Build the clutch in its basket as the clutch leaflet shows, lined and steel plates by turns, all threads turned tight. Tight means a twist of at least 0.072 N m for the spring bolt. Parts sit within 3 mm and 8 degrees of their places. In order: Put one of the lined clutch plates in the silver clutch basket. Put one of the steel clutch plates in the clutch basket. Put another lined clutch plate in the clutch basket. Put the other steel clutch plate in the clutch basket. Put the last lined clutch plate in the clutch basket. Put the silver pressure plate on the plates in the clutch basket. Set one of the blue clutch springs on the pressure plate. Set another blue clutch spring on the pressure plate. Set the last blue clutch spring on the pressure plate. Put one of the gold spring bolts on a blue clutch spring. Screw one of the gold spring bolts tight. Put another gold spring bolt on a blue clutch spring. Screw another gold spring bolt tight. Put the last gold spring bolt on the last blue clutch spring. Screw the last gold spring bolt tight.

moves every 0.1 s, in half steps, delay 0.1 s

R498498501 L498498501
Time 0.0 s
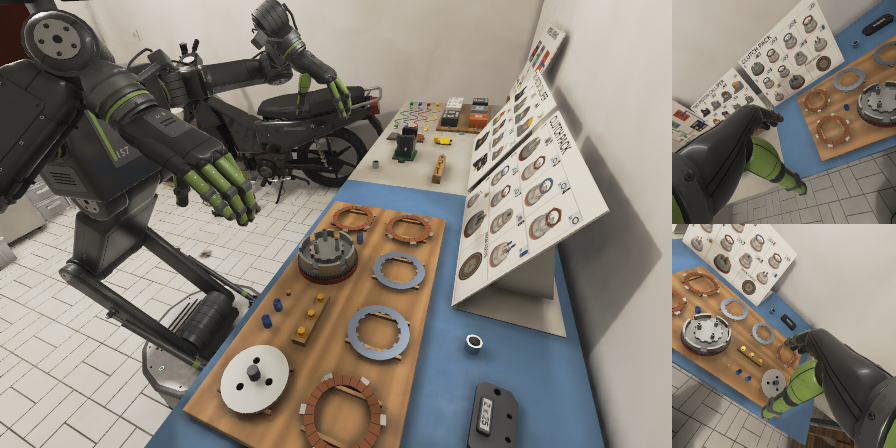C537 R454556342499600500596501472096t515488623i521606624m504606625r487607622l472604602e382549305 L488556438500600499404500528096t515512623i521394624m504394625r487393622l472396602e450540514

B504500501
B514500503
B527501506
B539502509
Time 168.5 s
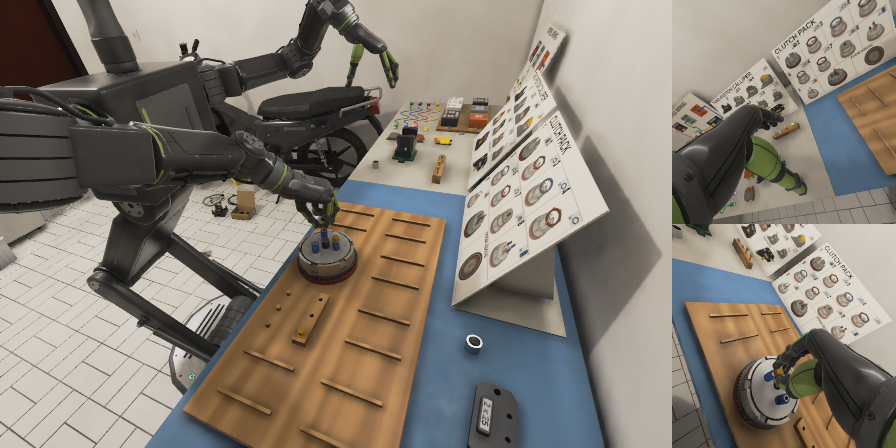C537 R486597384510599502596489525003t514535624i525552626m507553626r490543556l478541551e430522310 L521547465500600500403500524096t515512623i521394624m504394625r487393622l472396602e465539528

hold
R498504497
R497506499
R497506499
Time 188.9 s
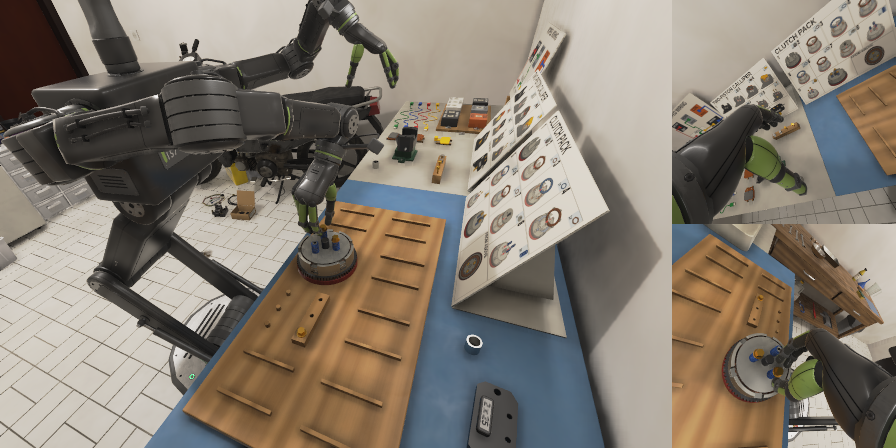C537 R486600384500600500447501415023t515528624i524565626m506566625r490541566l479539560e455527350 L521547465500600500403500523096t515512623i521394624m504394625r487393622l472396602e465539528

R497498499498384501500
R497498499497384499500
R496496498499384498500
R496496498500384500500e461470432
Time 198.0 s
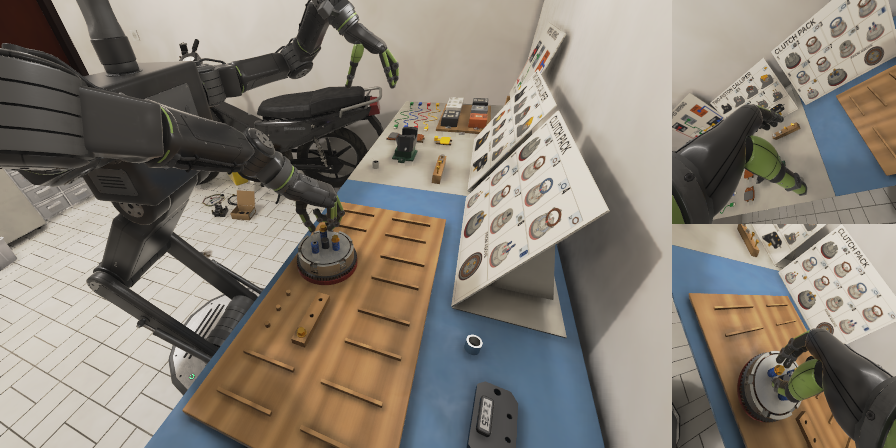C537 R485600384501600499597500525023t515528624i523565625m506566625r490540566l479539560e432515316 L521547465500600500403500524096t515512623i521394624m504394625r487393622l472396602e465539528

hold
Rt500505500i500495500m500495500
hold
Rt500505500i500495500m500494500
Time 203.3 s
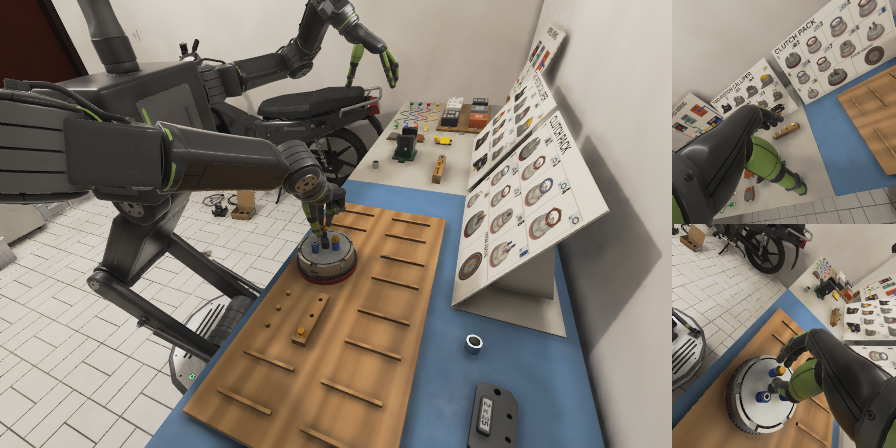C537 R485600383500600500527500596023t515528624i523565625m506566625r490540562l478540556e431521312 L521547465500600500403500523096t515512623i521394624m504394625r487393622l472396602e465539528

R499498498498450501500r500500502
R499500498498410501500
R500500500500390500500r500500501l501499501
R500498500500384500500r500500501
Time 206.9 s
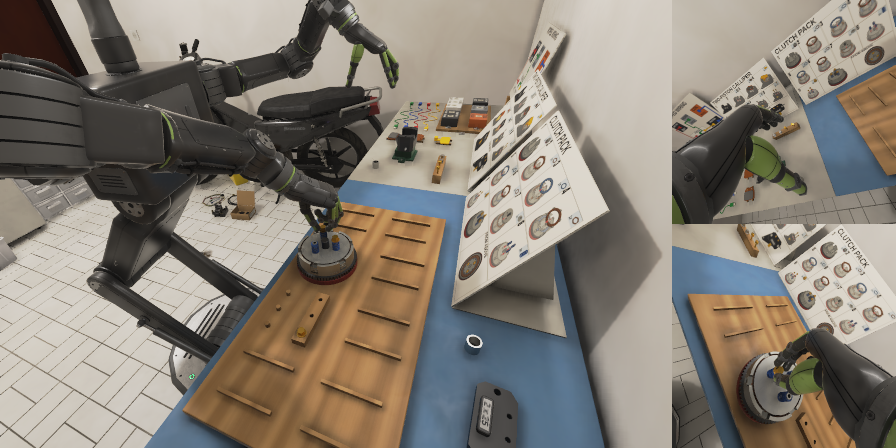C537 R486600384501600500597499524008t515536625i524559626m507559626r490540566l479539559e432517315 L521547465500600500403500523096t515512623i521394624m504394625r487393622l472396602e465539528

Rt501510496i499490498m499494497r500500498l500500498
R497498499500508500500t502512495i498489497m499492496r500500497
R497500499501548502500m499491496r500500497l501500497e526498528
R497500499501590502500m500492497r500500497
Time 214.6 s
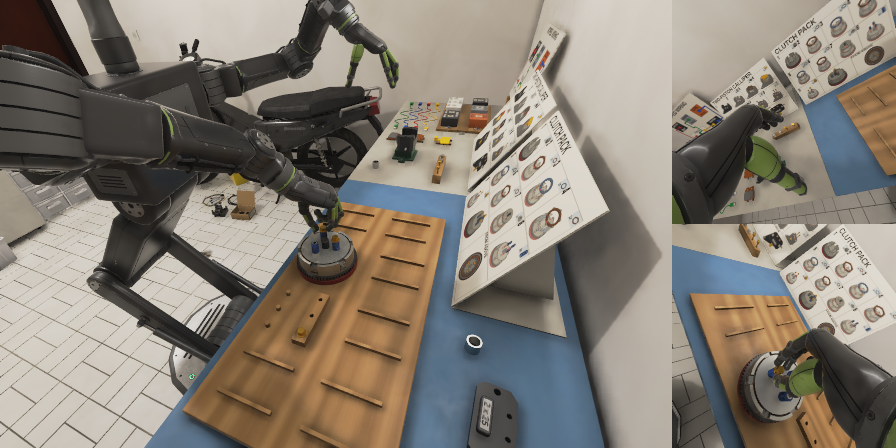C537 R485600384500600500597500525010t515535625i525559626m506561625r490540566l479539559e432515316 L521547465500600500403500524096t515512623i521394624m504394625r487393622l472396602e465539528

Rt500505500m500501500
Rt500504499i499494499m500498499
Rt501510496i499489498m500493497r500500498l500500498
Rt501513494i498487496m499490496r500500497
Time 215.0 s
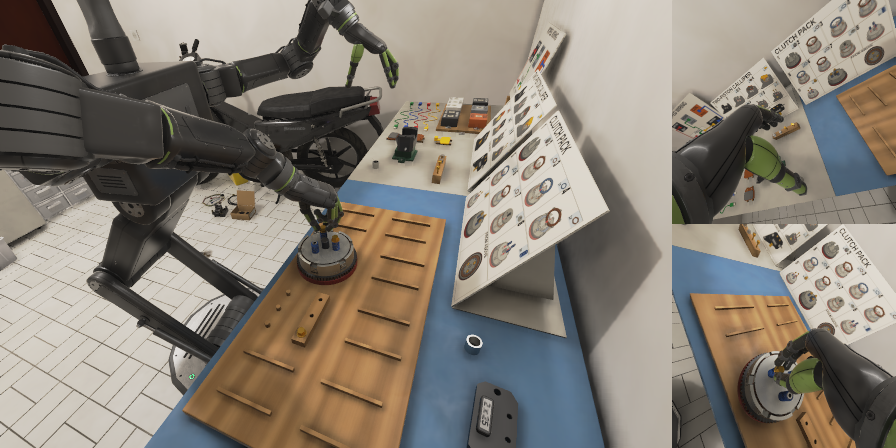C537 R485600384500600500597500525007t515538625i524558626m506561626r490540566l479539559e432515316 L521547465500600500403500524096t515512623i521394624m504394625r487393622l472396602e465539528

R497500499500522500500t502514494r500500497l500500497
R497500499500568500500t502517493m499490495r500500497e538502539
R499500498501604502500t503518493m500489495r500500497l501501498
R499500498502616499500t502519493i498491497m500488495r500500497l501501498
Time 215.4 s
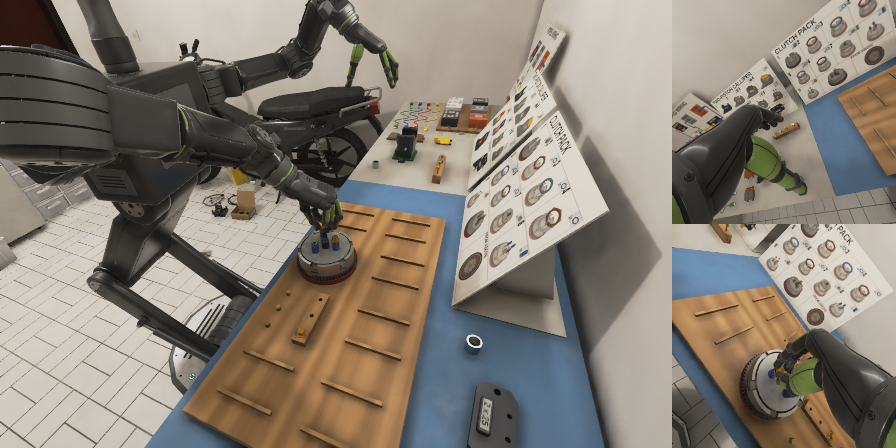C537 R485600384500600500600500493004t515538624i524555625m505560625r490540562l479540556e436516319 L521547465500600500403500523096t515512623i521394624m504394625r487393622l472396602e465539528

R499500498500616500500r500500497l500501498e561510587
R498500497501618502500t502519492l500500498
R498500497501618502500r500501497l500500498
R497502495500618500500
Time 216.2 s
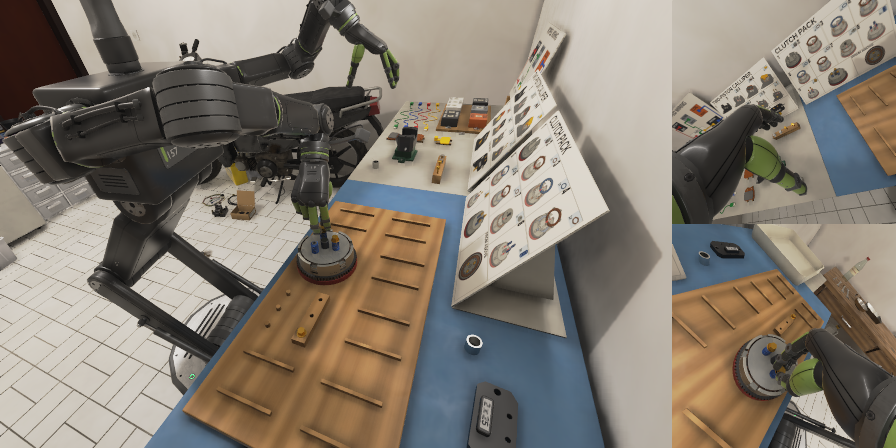C537 R487600384501600500476500403002t513539623i524551624m506560626r490541557l479541552e455525348 L521547465500600500403500523096t515512623i521394624m504394625r487393622l472396602e465539528

R489500495503616501500i498495498r500502499
R489500498504616502500
R490502499504618502500
R490502499504618499500t509521492i499499499l500500499
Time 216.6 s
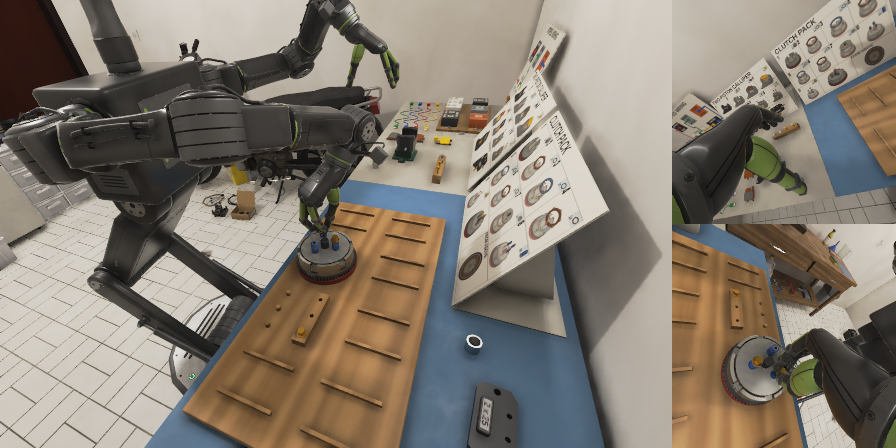C537 R487600383500600499410500456001t510538623i523549623m505560625r490543556l478542551e456532349 L521547465500600500403500524096t515512623i521394624m504394625r487393622l472396602e465539528

R493502500503616498500e482512445
R493502497503618498500t512521492i500502501
R493502497503618498500
R494502499503618498500t515521492i501505503m500485493
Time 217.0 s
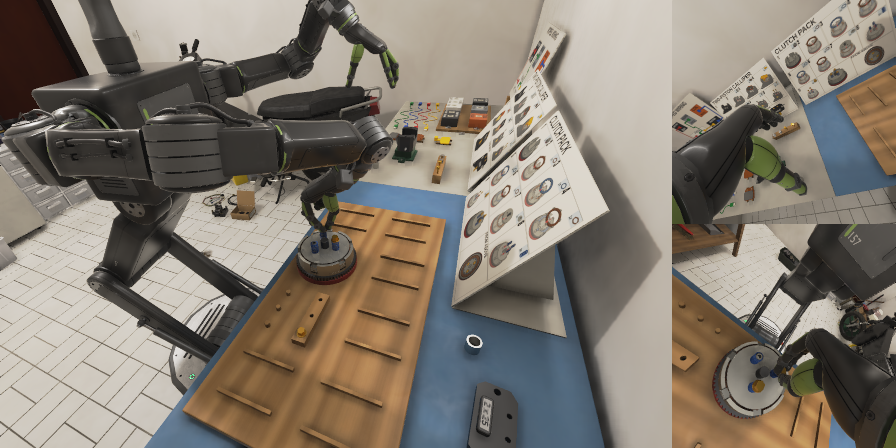C537 R486601383500600499408501540000t511538623i522545621m505560625r490543556l478542551e453535338 L521547465500600500403500524096t515512623i521394624m504394625r487393622l472396602e465539528

R496502501503618498500
R497502499503620498500e435480414
R497502499503618498500
R497502499501616497500t511521491i502508503
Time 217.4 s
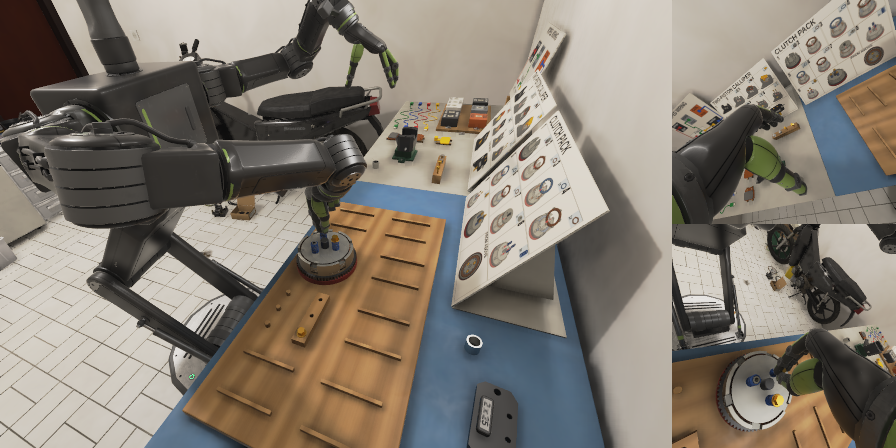C537 R486600383499600499471501596000t512540623i522544622m504560625r490543556l478542551e441533319 L521547465500600500403500524096t515512623i521394624m504394625r487393622l472396602e465539528

R497502502503596498500
R499502503503552498500t507519492m501485493
R501502502501516497500t503517493i499497499m502488495
hold
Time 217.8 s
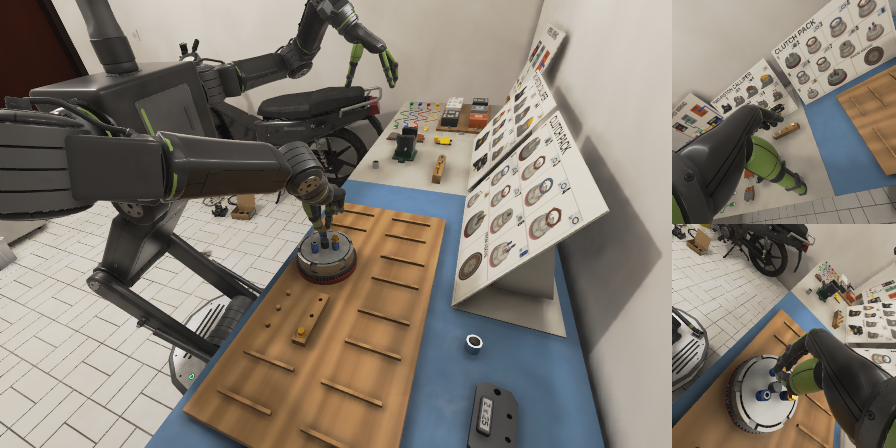C537 R485600383499600500525500597000t513541623i522547623m504560626r490543556l478542551e431524311 L521547465500600500403500523096t515512623i521394624m504394625r487393622l472396602e465539528

hold
Rt503511496i499499499m500492497
Rt501502500i500500499m500499500
Rt500498500i500502500m500502500
Rt501497500i501505501m500504500
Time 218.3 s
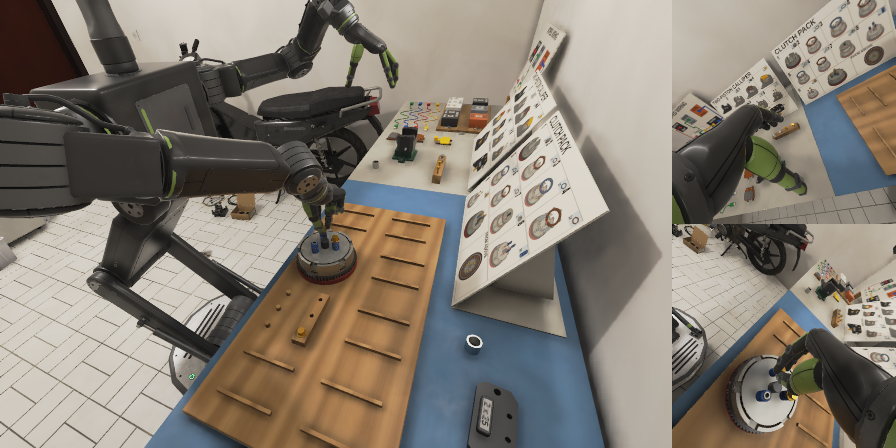C537 R485600383500600500526500597000t512540623i522546622m505560626r490543556l478542551e431524311 L521547465500600500403500524096t515512623i521394624m504394625r487393622l472396602e465539528

Rt501492500i502512502m500509500r500499501l500499501
Rt502491500i503518503m501510500r500499502l501497503
Rt502492501i503524504m501505500r500498506l500499504
Ri503525505m501498500r500499504l501499503
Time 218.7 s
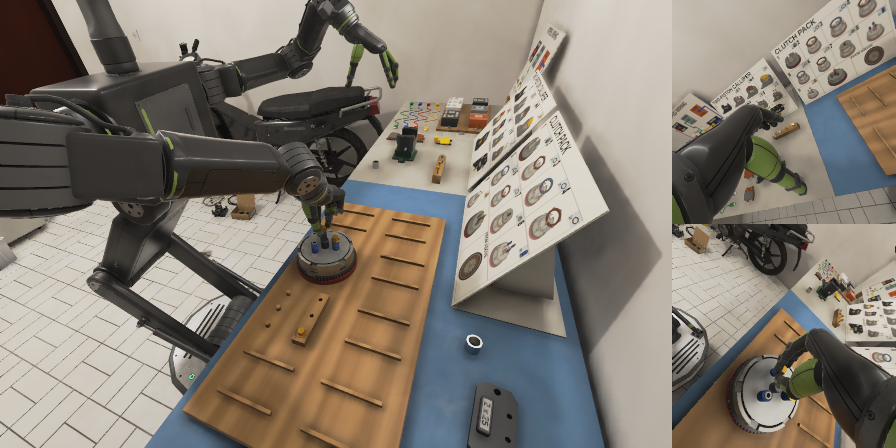C537 R485601383499600500525500597011t513533623i523549621m505569625r490542557l478540552e431524311 L521547465500600500403500524096t515512623i521394624m504394625r487393622l472396602e465539528

Rt501498501i500517503m501495500r500497504l501500505
R500496500i499500501r500499505
R498494497499484498500i499493500l500500503
R498496497499444498500l500500502
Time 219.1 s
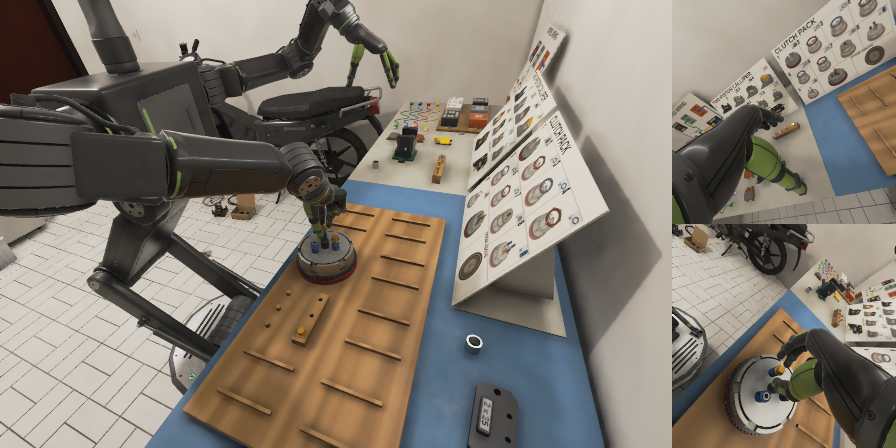C537 R486601384500600500525500597026t514528625i524573626m506566625r490539563l479539557e431524311 L521547465500600500403500523096t515512623i521394624m504394625r487393622l472396602e465539528

R501500497498410501500
R502500499498396501500r500500501
R503498501500394500500
R501498502498394501500
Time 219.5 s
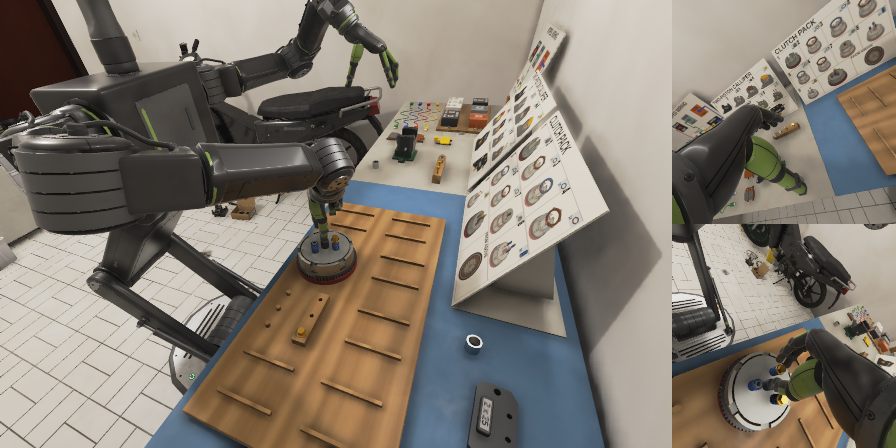C537 R486601383500600499470501595023t515528625i524566625m507566625r490540566l479539559e439533317 L521547465500600500403500523096t515512623i521394624m504394625r487393622l472396602e465539528

R498496501498394501500
R496496501498394501500e549502587
R497498499497396499500
R500498500497394499500
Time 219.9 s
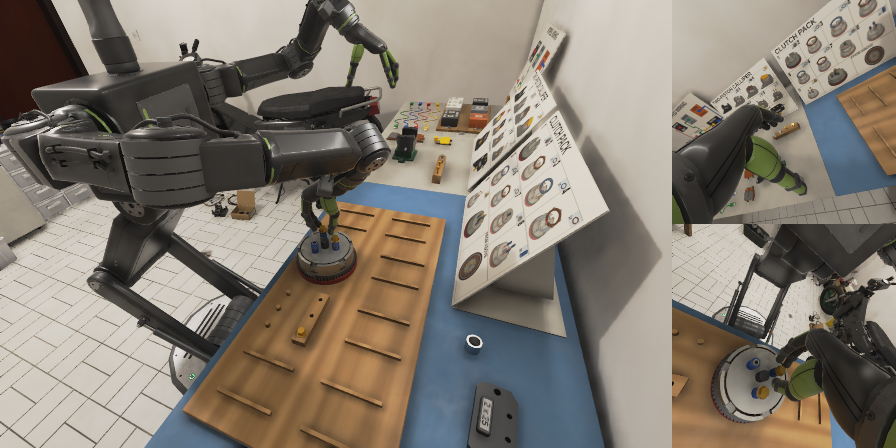C537 R486601383500600501411500546023t515528625i524566625m507566625r490540566l479539559e451536334 L521547465500600500403500523096t515512623i521394624m504394625r487393622l472396602e465539528

R499498498497394499500
R497498499497394499500
R497496499496394498500
R498496501496394498500e503456537
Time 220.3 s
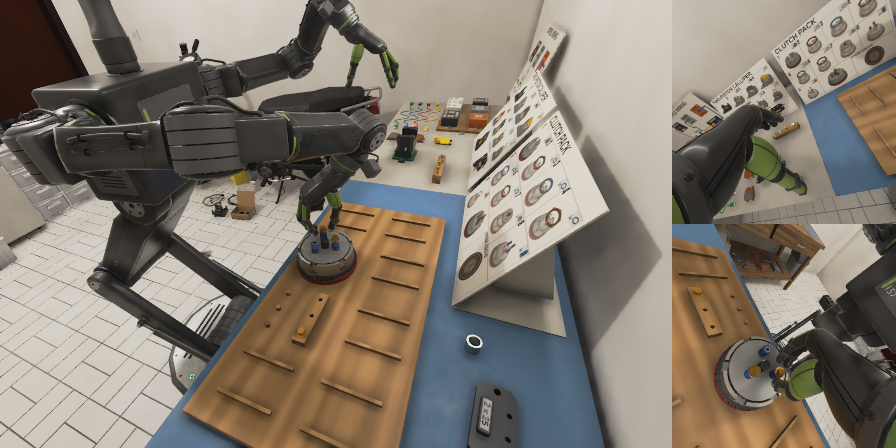C537 R486601384500600501405500470023t515528625i524566625m507566625r490540566l479539559e456534347 L521547465500600500403500523096t515512623i521394624m504394625r487393622l472396602e465539528

R497496499497396499500
R497496499497396499500e494458509
R497498499500410500500
R499498498500452500500
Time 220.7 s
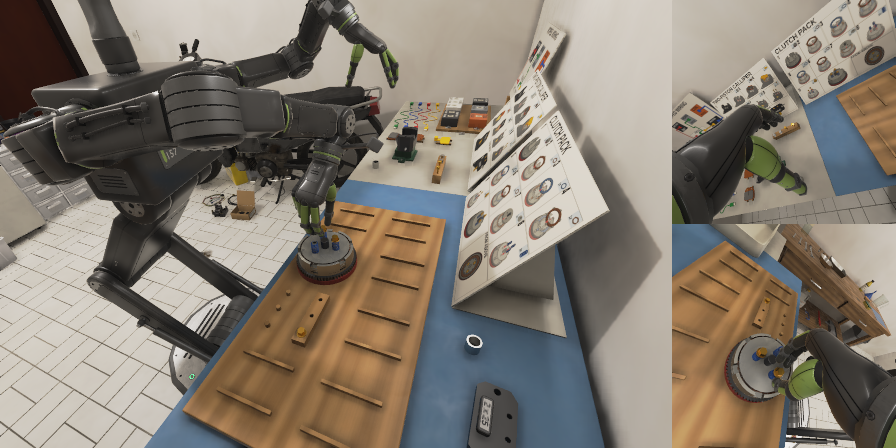C537 R486600384500600500454500411023t515528625i524566625m507566625r490540566l479539559e455526351 L521547465500600500403500523096t515512623i521394624m504394625r487393622l472396602e465539528

R498498497500486500500
hold
hold
R497500502t500506500i500495500m500495500
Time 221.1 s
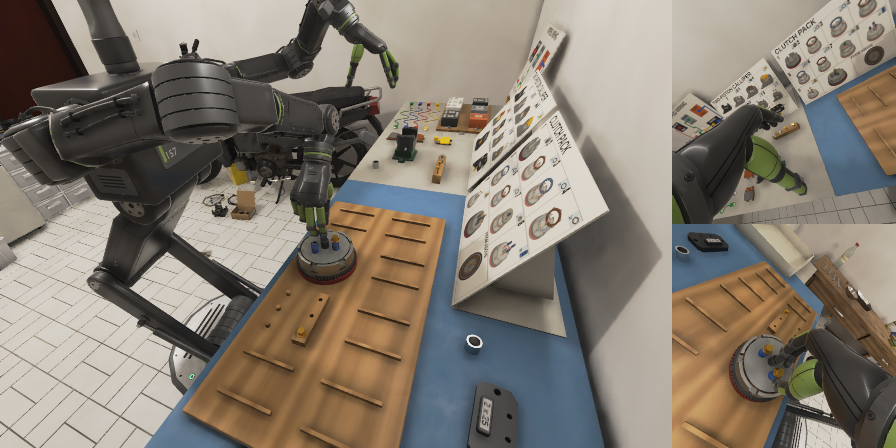C537 R486600384500600500475500403023t515528625i524566625m507566625r490540566l479539559e455524350 L521547465500600500403500524096t515512623i521394624m504394625r487393622l472396602e465539528

R495500503
Rt500506500i500495500m500495500
R497498499500508500500t500506500i500495500m500495500
R497498499500550500500t500505500i500495500m500495500
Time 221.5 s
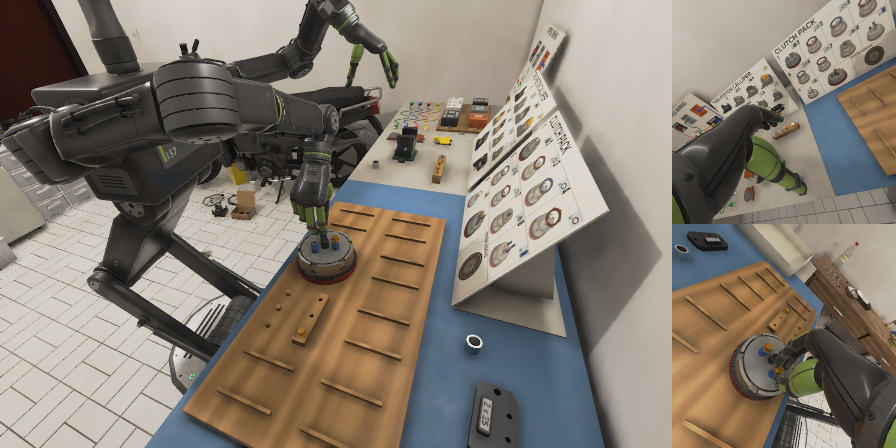C537 R486601384500600500475500403012t515534625i524561625m507561625r490540566l479539559e455524350 L521547465500600500403500524096t515512623i521394624m504394625r487393622l472396602e465539528

R499500498502594499500t500502500i500494500m500494500
R498500497502612499500t501500499i499499499m500494499
R498500497502616499500t502510497i498496498m499495497r500500499e503526491
R499502496502618499500t504519493i498493497m499493495r500500497l500500497
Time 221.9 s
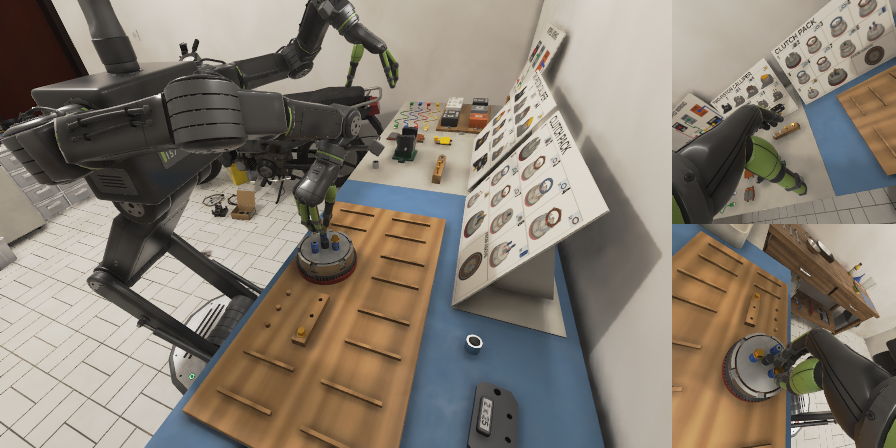C537 R486600384500600500427500432007t513535625i524557626m507557627r490540566l479539559e456529351 L521547465500600500403500523096t515512623i521394624m504394625r487393622l472396602e465539528

R501500494502618499500t505526490i498490496m499491494l501500497
R498500494503618501500t507524491r500500497
R496500493502618499500t510522492m499488495r500500497l501501498
R496500493502618499500r500500497l501500498e463496416
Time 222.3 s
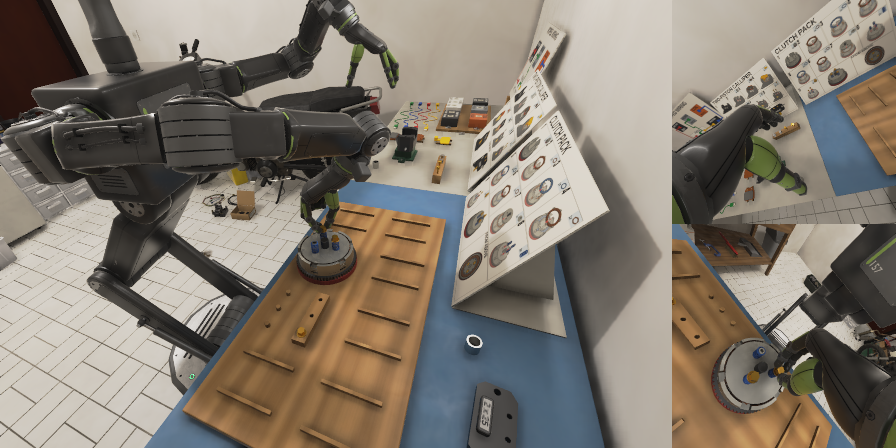C537 R486601384500600500401500512002t509539623i524556625m506557625r490540563l479539557e454533343 L521547465500600500403500523096t515512623i521394624m504394625r487393622l472396602e465539528

R496500493502618499500t512520492r500500497l500500498e453488411
R494500492502618499500t514519493i498491497m500492496r500500497l500500498e441480409
R496500493503610498500
R496500493502570499500t511518494r500501498l500501498
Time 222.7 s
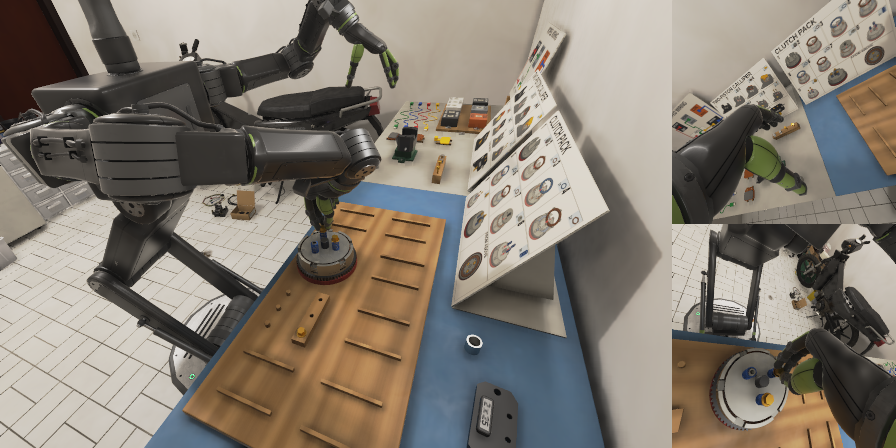C537 R486601384499600499445500584000t506543622i524553624m505554625r490540559l479540554e445530325 L521547465500600499403500523096t515512623i521394624m504394625r487393622l472396602e465539528

R496500493502528499500
hold
Rt512515494r499501499l500501499
hold
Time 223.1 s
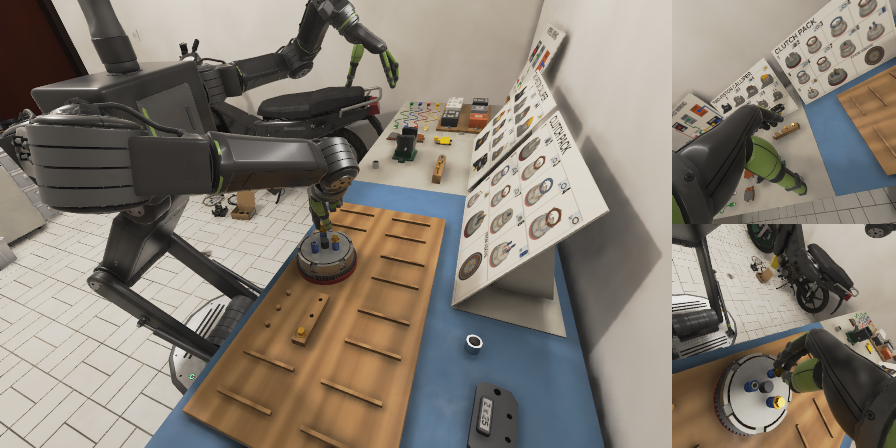C537 R486601384499600500474499597000t505545622i525554625m506555625r490541558l479541552e439528318 L521547465500600499403500523096t515512623i521394624m504394625r487393622l472396602e465539528

Rt511507497i498496498m500495497r500500501l500500501
Rt510494501i500504500m500504499l500499503
Rt508484503i500510501m500509501r500499506l501498507
Rt508483503i500510500m500509501
R492498496t510484503i500509501
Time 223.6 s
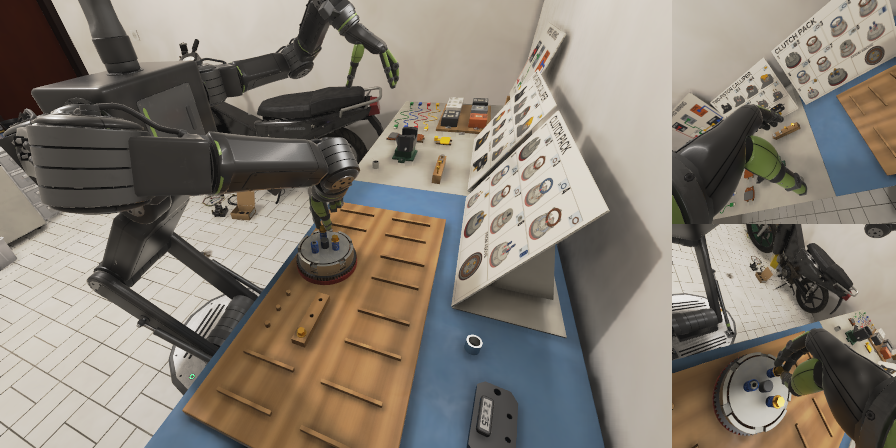C537 R486601384500600500474499597005t507540622i525559625m506559624r490540560l478540555e439528318 L521547465500600500403500523096t515512623i521394624m504394625r487393622l472396602e465539528

Rt504494501i499503500r500500502l500500502
Rt501499500i499500500r500500502
R497496499t499502500r500500502
R498480497500496500500r500500502
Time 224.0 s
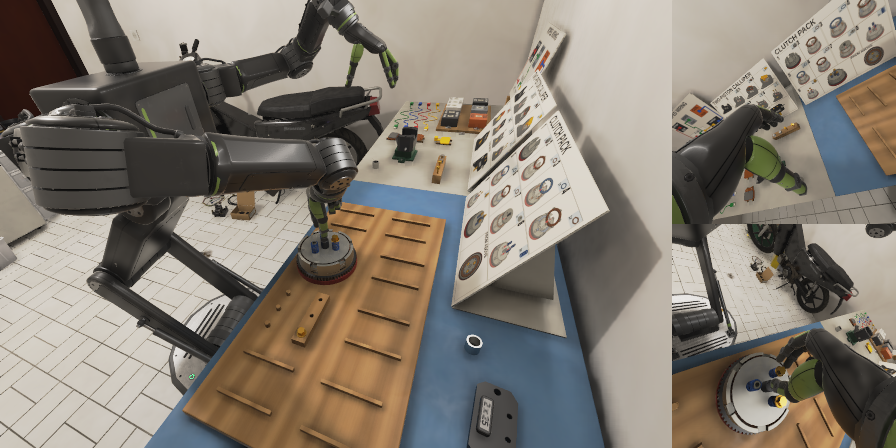C537 R486601384500600500474500597025t516526625i524566625m506565625r490540564l479539559e439528318 L521547465500600500403500524096t515512623i521394624m504394625r487393622l472396602e465539528

R497464492500486500500
R494466477500458500500
R489480459500426500500
R489492447501404502500
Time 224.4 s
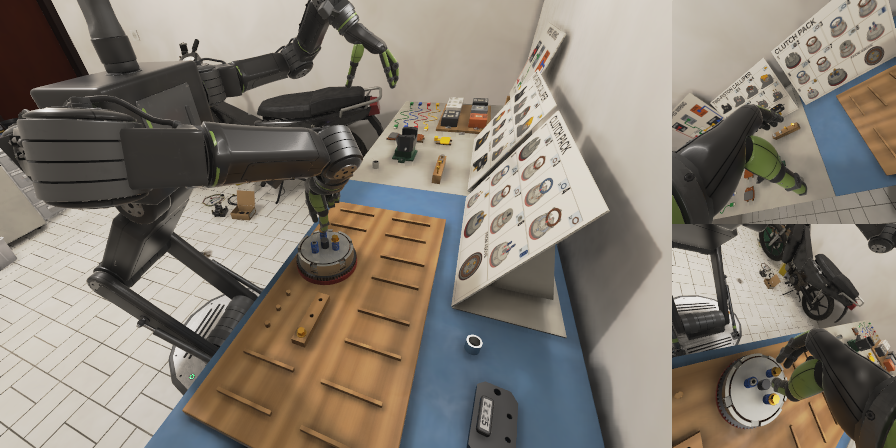C537 R485595381500600500460500592023t515528625i523566625m506565625r490540566l479539560e440527319 L521547465500600500403500524096t515512623i521394624m504394625r487393622l472396602e465539528

R488498443501394504500
R488500443499392506500
R487498441498390504500
R487498441498390504500e515484533
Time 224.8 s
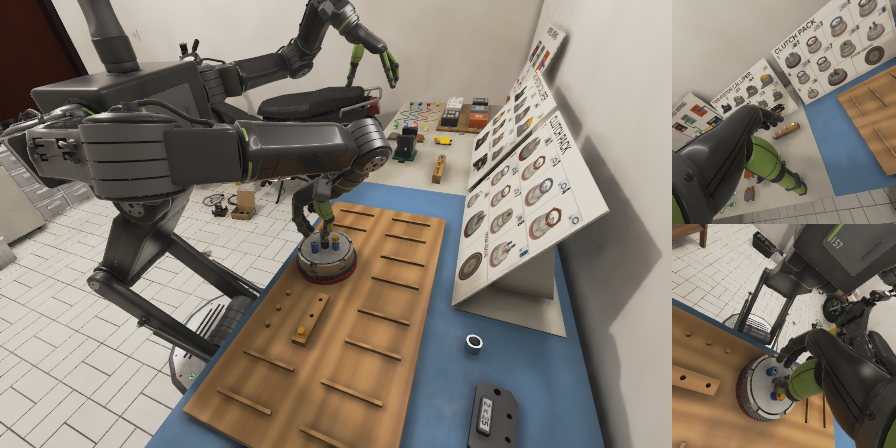C537 R484595370498600501409497540023t515528625i523566625m506565625r490540566l479539560e446530327 L521547465500600500403500523096t515512623i521394624m504394625r487393622l472396602e465539528

R487500441498390504500e509466528
R487506441498390504500e500464514
R487512441495390503500e489472495
R489520440495390503500
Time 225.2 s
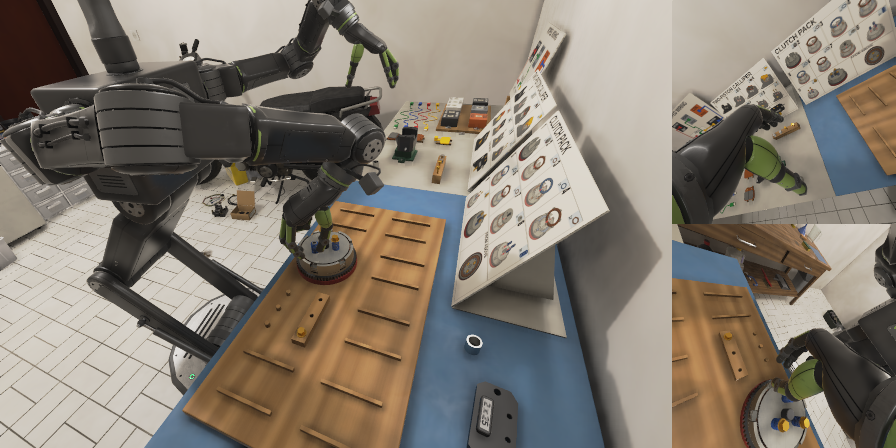C537 R481595357496600499408496462023t515528625i523566625m506565625r490540566l479539560e448525331 L521547465500600500403500523096t515512623i521394624m504394625r487393622l472396602e465539528

R489524440495390503500
R487526441494390502500
R487526441496390501500
R487528441496390501500
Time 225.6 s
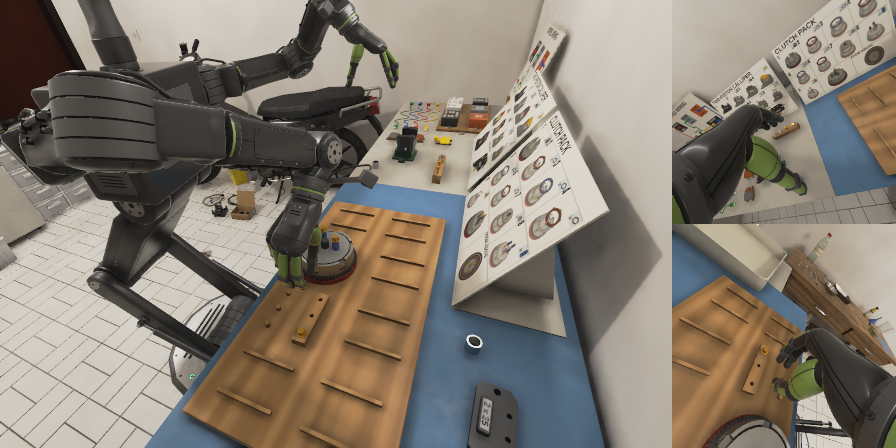C537 R479600345497600493464492407023t515528625i523566625m506565625r490540566l479539560e442521324 L521547465500600500403500524096t515512623i521394624m504394625r487393622l472396602e465539528

R485528442494392499500e417524409
R485526452496406498500e406554404
R486524461499426498500e403560416
R492522474499452498500e432548449
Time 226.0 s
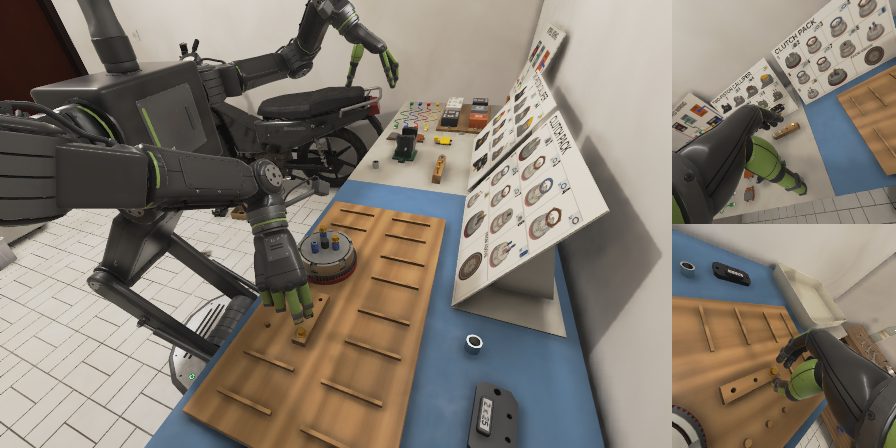C537 R477606333503600491539490409023t515528625i523566625m506565625r490540566l479539560e425525306 L521547465500600499403500524096t515512623i521394624m504394625r487393622l472396602e465539528

R496520486499474498500e459536472
R498512494499488498500e482514488
Re496502498
hold
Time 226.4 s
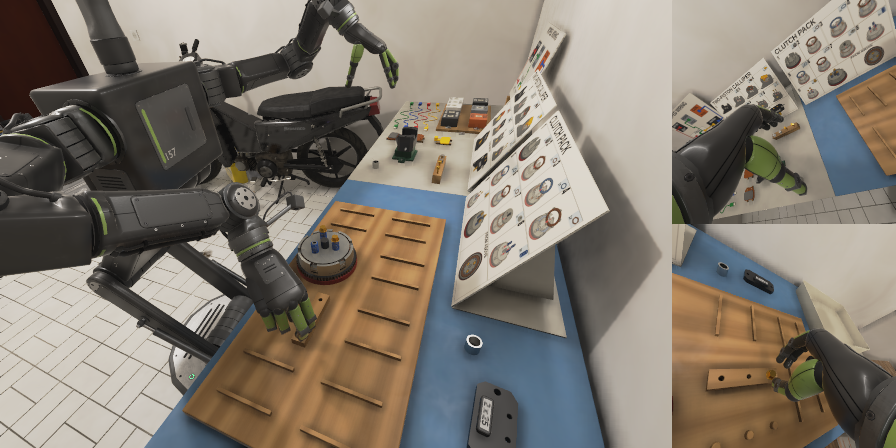C537 R477611329506599492560490421023t515528625i523566625m506565625r490540566l479539560e415533298 L521547465500600500403500523096t515512623i521394624m504394625r487393622l472396602e465539528

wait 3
R498498501
hold
hold
R498498501
hold
hold
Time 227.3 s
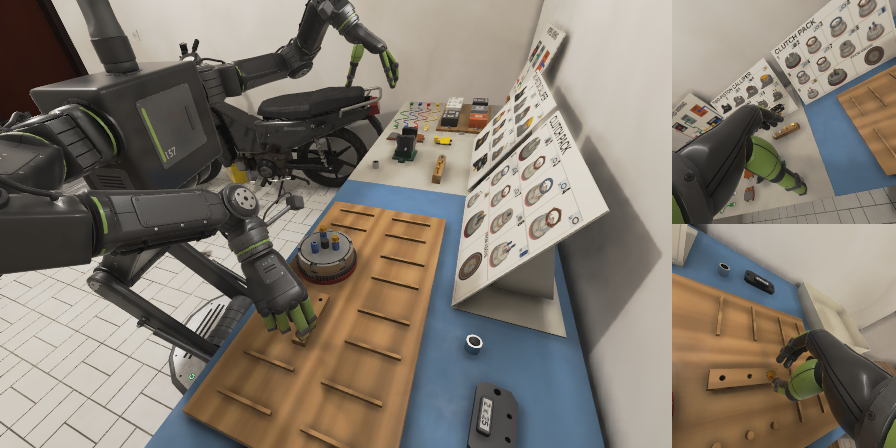C537 R477611329506599492560489421023t515528625i523566625m506565625r490540566l479539560e415532298 L521547465500600500403500523096t515512623i521394624m504394625r487393622l472396602e465539528

R497508502
R497516502
R497518502
R497516499
